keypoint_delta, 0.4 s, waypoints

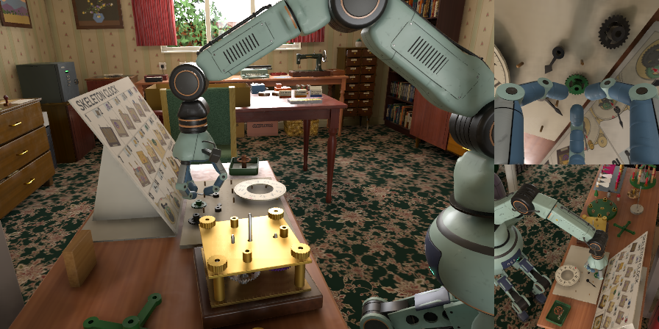R -118 324 722, 0 100 -1, -100 0 -8, 23, tips 0 -20 133, 17 10 133, -17 10 133. Base. Camera 360, -1 33 94, 100 2 0

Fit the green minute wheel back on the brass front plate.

R501524501504499500495499499t500500500i500500500m500500500
